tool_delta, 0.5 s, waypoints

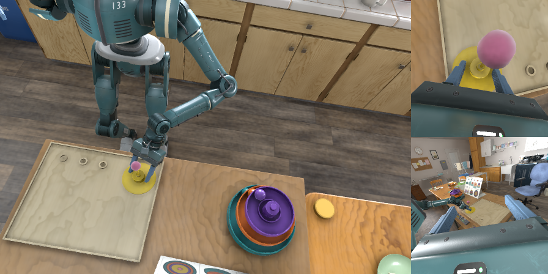R -600 586 694, 62 7 -78, -78 -9 -63, 110. L -143 953 386, -32 76 -57, -87 -1 48, 60. Base. Camera 1790, 9 86 50, 99 -10 0

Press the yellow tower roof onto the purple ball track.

R500500500 L501500504500500500460
